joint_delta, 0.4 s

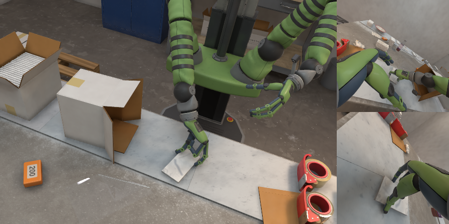R joints -27 52 -10 88 41 12 -98, 727 58 815, 34 -11 -94, 33 95 1, 50, tips 13 -6 144, 16 80 144, 7 37 66. L joints 12 1 -3 133 97 32 -65, 552 206 1033, 24 -87 -44, -95 -30 6, 118, tips 15 27 141, 23 -110 144, 6 -110 144. Torso joints 366. Camera 1422 146 1661, -71 -19 -67, -36 93 11

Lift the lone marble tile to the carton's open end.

R523460545584573354587485t504512503i500486498m500500500 L500500500500500500501500
